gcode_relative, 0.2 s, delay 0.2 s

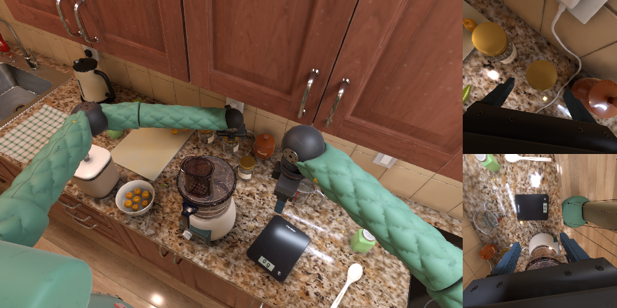R 564 -250 432, 0 0 -100, -100 1 0, 78. L 939 75 125, 36 16 -92, 41 -91 0, 97. Camera 150 -266 1092, 57 24 -79, 43 -90 3

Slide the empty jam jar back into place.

M2
